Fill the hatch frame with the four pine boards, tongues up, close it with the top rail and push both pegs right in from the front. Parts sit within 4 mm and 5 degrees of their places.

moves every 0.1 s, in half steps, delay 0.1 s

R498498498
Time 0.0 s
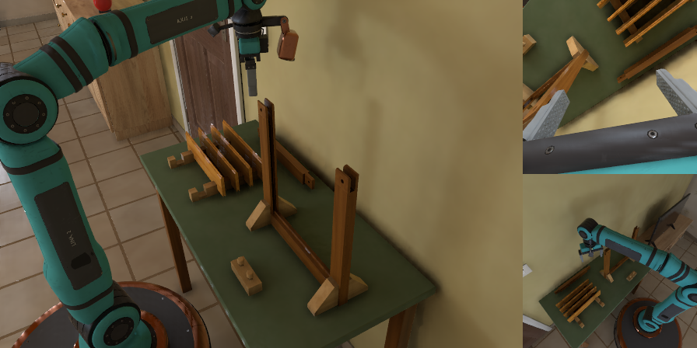C537 R490630519500600500495500600110

E492491
E475472
E460455
E458453
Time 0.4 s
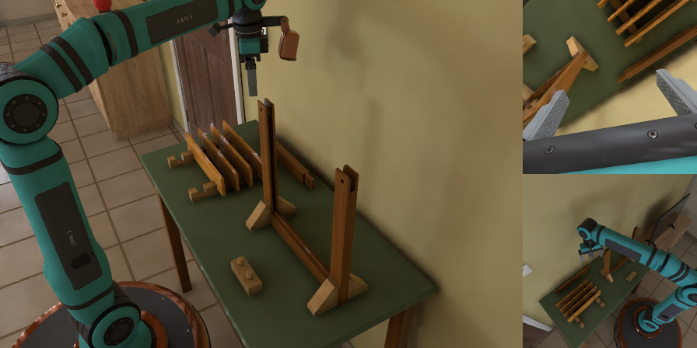C537 R490631519500600500495500600110

hold
hold
hold
hold
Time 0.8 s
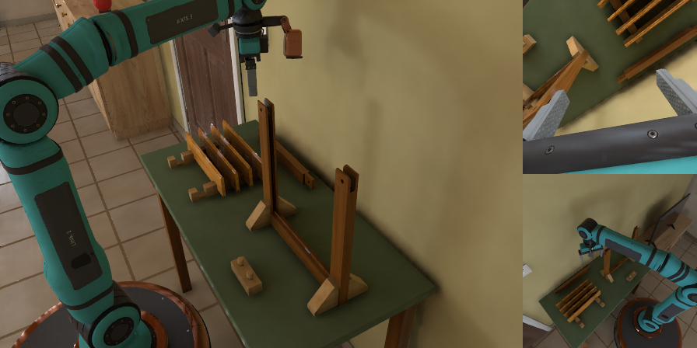C537 R490631519500600500495500600110

hold
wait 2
R486512505500510500460
R471528517500520500460
R451552530500534500460
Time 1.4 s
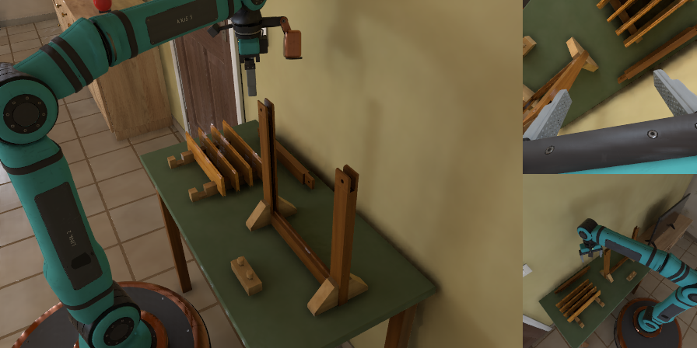C537 R490631520500600500496500600104

R434568540500546500460
R424582547500554500464
R417588549500560500500
R416592553502562500500
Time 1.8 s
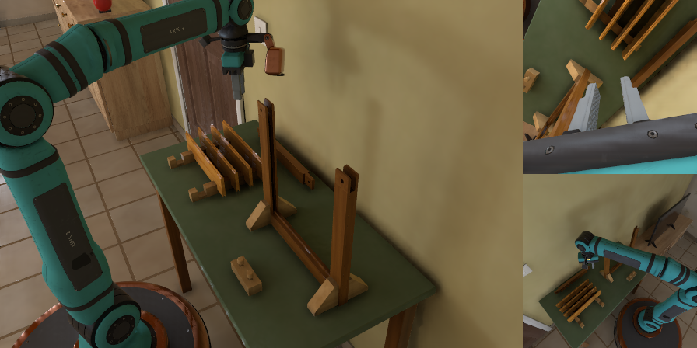C537 R479643527500600499523501597028

R415592553502562499500
R416594554502562499500
R414594553500562500500
R415594553500562500500
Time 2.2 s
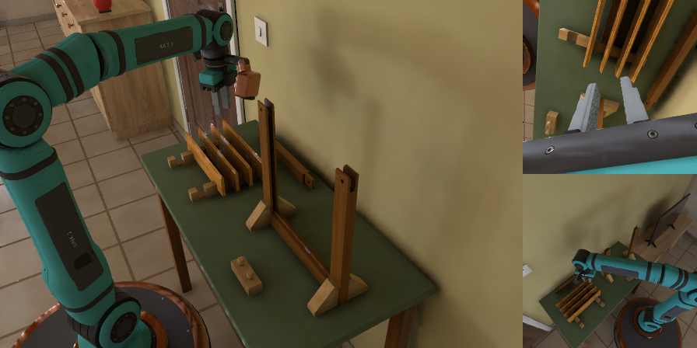C537 R466658536500600500555500583028

R414592552500560500500
R419588550501558502500
R426578545501552501500
R442562536502542501500
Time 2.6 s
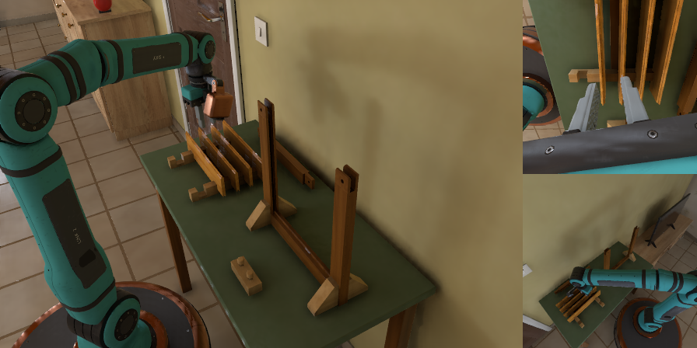C537 R454672543501600499577500563028

R458544525502530501500
R476524513
R488510505500508500500
hold
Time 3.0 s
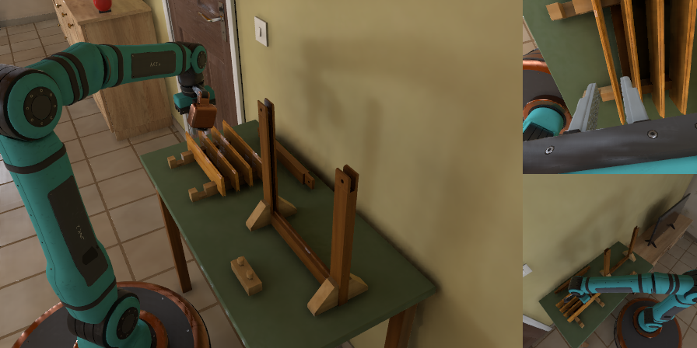C537 R446681549500600500589500546028

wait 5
R497496496
R497494496
hold
hold
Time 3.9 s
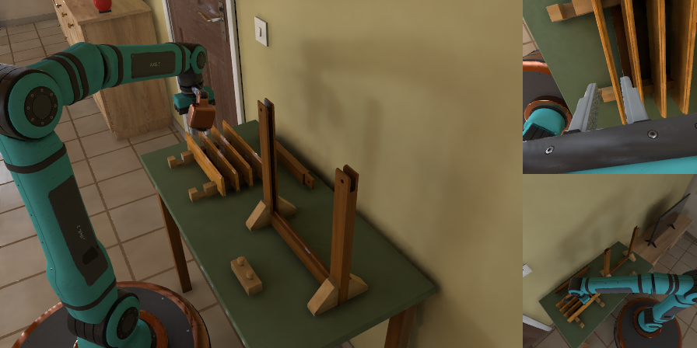C537 R446681549500600499589500546028

hold
R498516499
R498534499
R498556499
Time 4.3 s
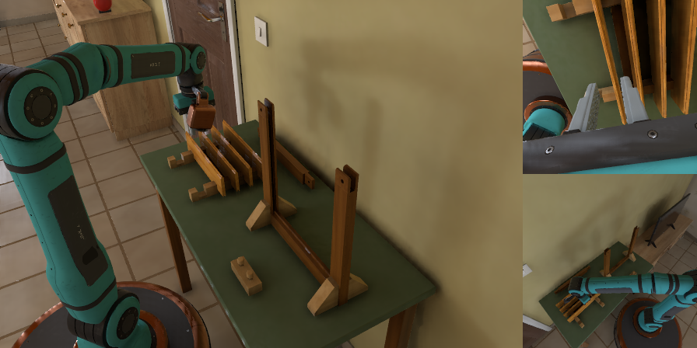C537 R446682549500600499589500546028

R498566499502500501500
R499572497
R499576497
R499576497
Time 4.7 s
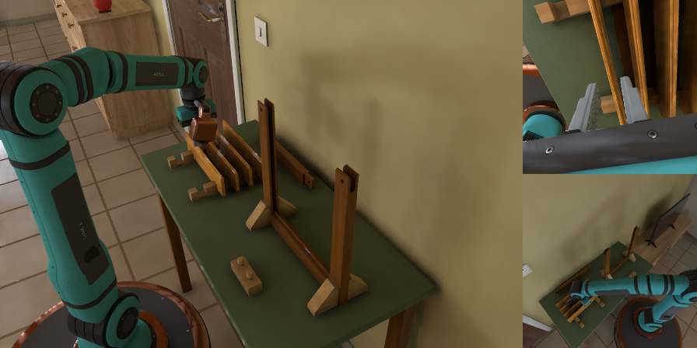C537 R446693549500600500589500546028

R498574499
R498562499
R498546499
R499526497
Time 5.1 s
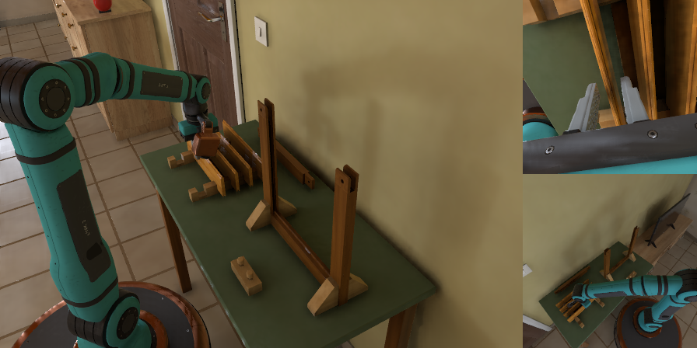C537 R446705549500600500589500546028

hold
hold
R498498499500500500472
hold
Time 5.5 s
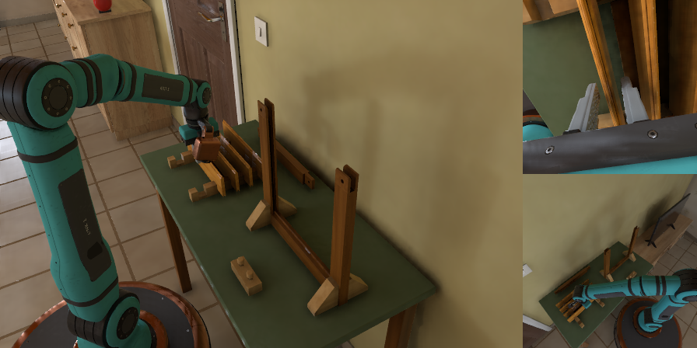C537 R446707549500600500589500546028

hold
hold
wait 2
R499474497
R499448497
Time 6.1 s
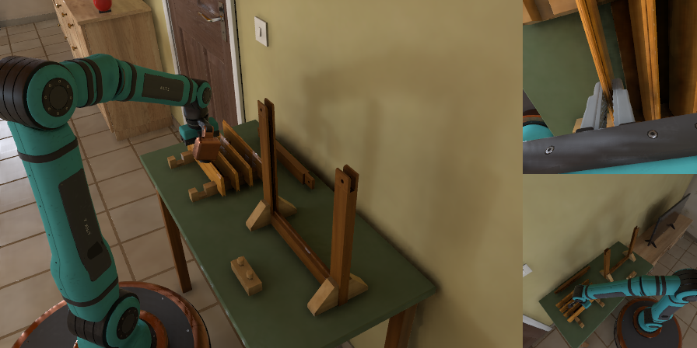C537 R446707549500600500589500546009

R501410494
R503384490
R513366480
R522364466
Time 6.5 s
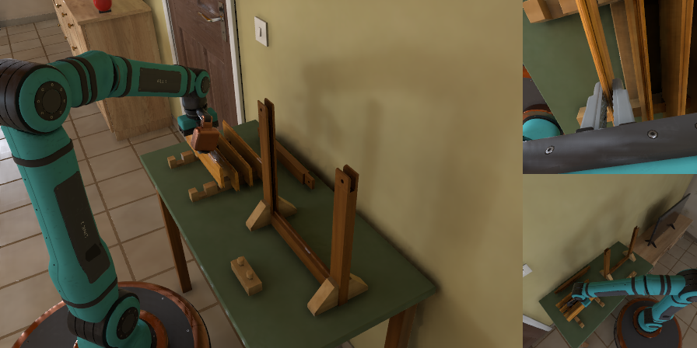C537 R446696548500600500589500546009

R533364454
R540368444
R542368441501500498500
R543370439
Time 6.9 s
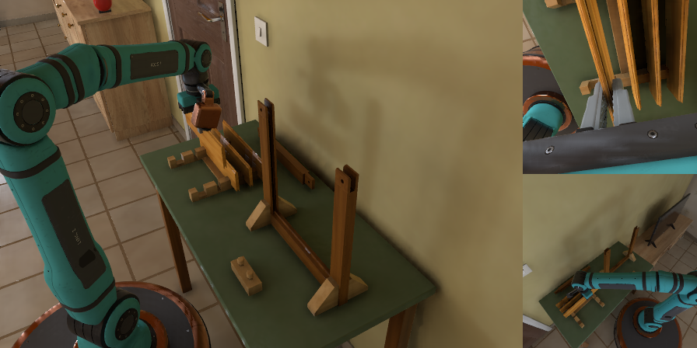C537 R450677543499600500589500546009

R543370439
R543370439
R546370438
R545370435
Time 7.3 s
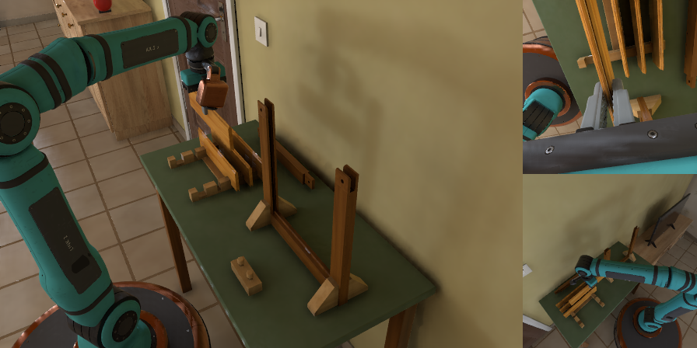C537 R458654533500600501589500546009

R549374433
R550378429
R555384425
R559390418
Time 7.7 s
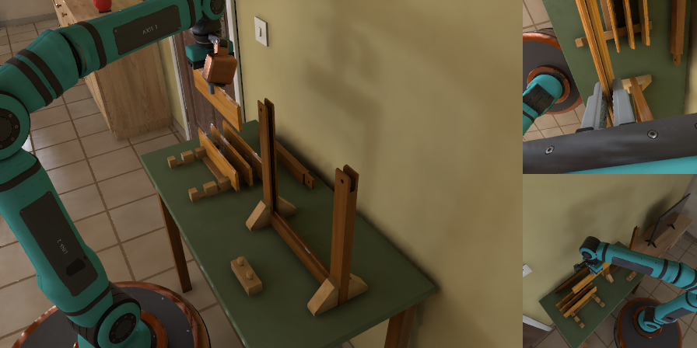C537 R466634522500600501589500546009

R564400412
R571410404
R576426398
R580442391
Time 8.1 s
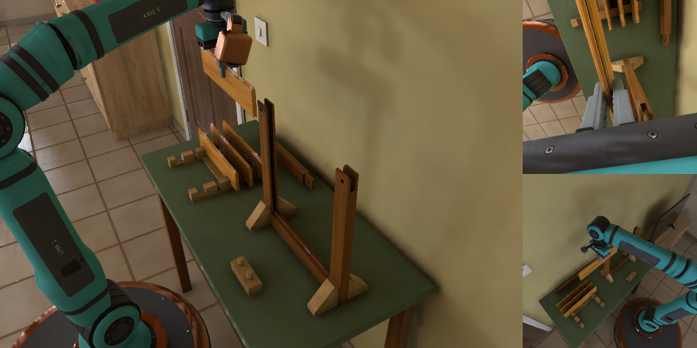C537 R475619511500600501589500546009

R583460385
R586476383
R588488379
R590496380
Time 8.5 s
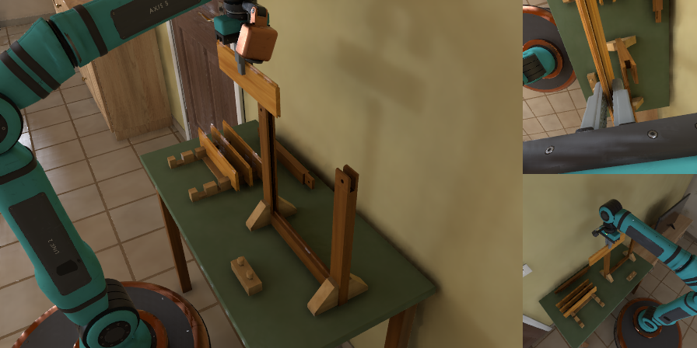C537 R490610491500600501589500546009

R590502380
R589508382
R585516386
R576520393
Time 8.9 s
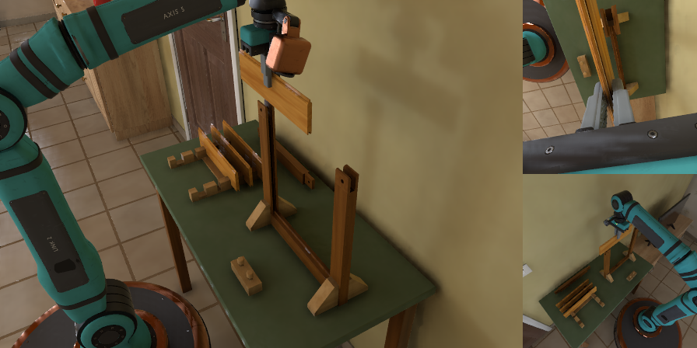C537 R502609475500600501589500546009

R561522414
R544518437
R526512464
hold
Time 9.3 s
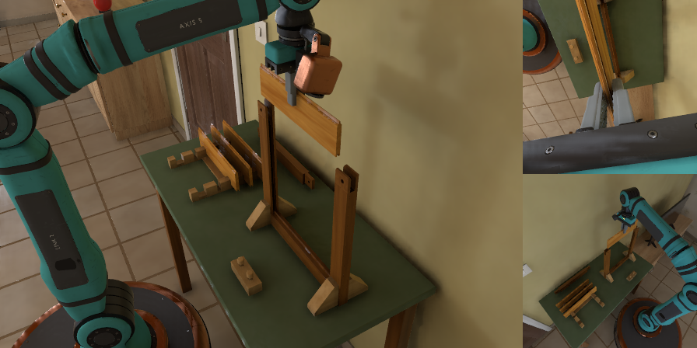C537 R515613458500600501589500546009

hold
hold
hold
hold
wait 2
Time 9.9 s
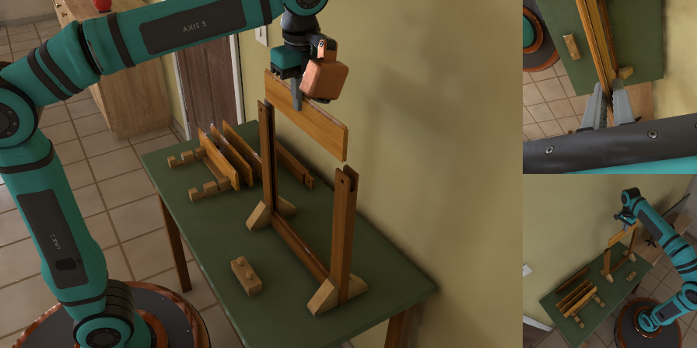C537 R517614456500600501589500546009

R497498501
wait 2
R497506501
R497516501
R497528501
R498536499
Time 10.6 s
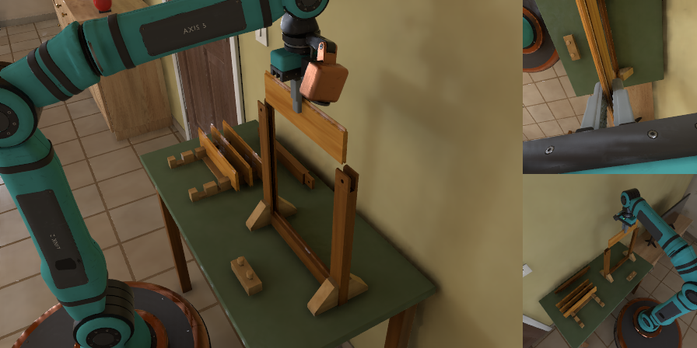C537 R517615456500600501589500546009

R498548499
R498560499
R496574498
R496582498
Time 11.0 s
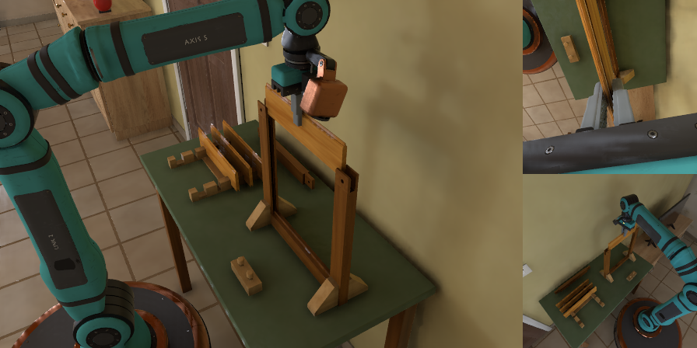C537 R517624456500600501589500546009

R498596499
R498608499
R498622499
R497630501
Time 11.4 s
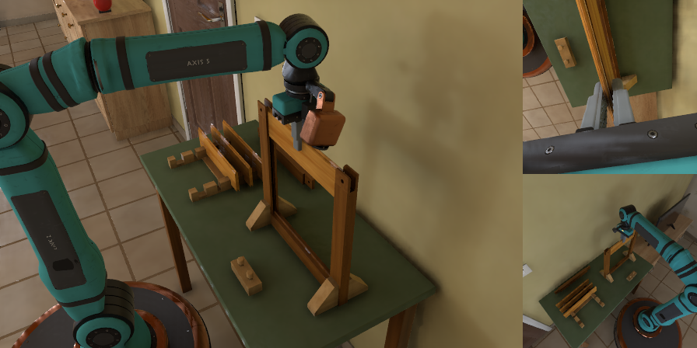C537 R517638456500600501589500546009

R497636501
R496638500
R496640498
R496638498
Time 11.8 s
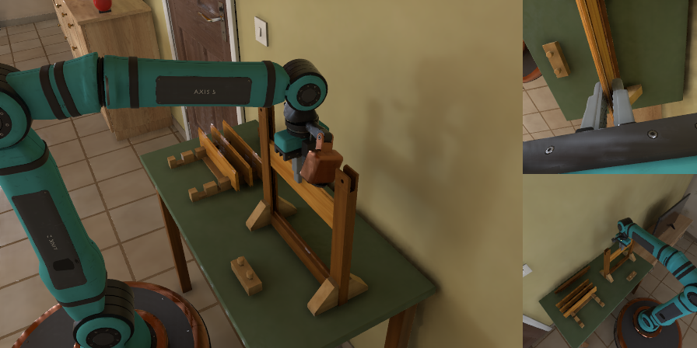C537 R517663456500600501589500546009

R498638499
R498634499
R498620499
R496600498
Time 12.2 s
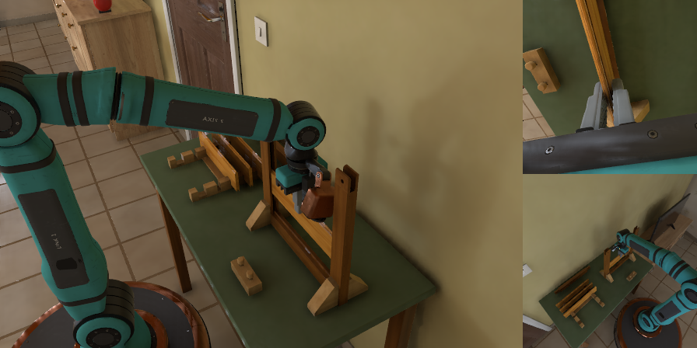C537 R517686456500600501589500546009

R496572500
R496548500
R498532499
R498524499
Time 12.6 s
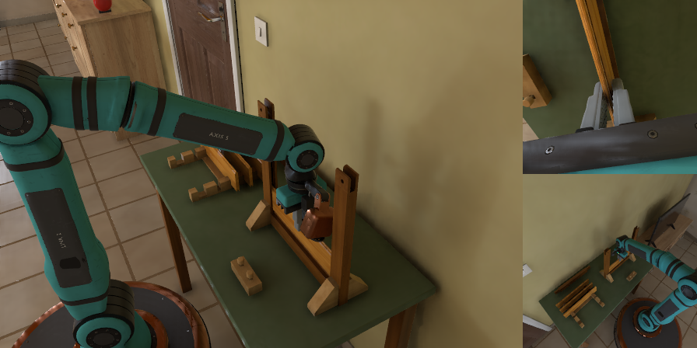C537 R516698456500600501589500546009

R498516499
hold
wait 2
R498504499500500500519
R498502499
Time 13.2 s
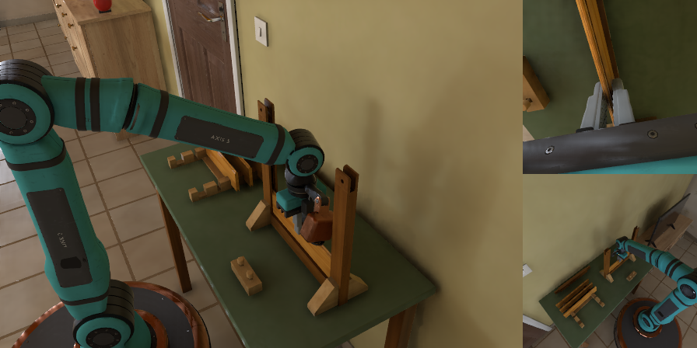C537 R516700456500600501589500546009

R498498499
hold
R498492499
hold
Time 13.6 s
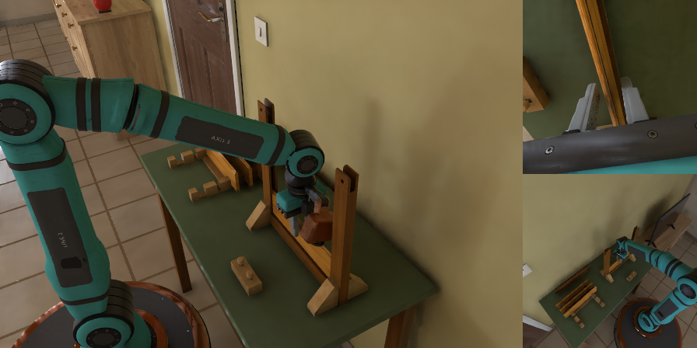C537 R516700456500600501589500546028

hold
hold
R498474499
R496448500
R485416494
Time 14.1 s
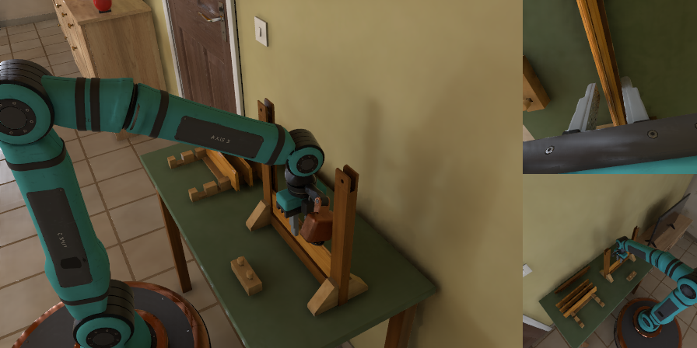C537 R516700456500600501589500546028

R466402487
R432418471
R398450463
R373478475
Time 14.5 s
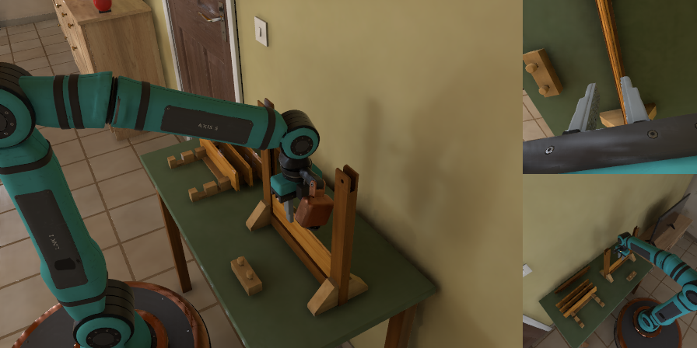C537 R512686454500600501589499546028

R366492498
R375500541
R391502576
R409504606499500502500
